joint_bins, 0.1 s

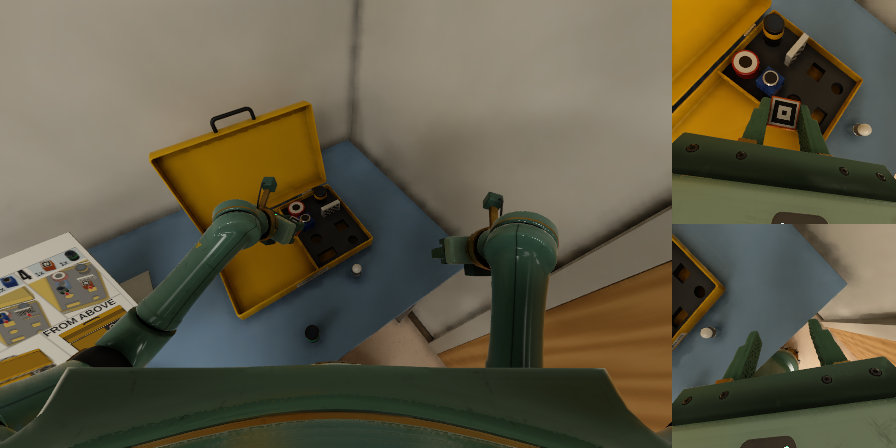R joints -3 2 1 135 50 -131 48, 364 -252 185, 41 0 -91, 1 -100 1, 59. L joints 16 22 -33 109 43 -79 30, 473 110 143, 55 -32 -77, -51 -86 -1, 33. Torso joints 431. Base. Head 0 56. Camera 109 0 676, 56 0 -83, 0 -100 0

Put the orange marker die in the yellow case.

128 128 128 128 128 128 128 137 142 121 120 105 139 139 106 53 128 128 128 128 128 128
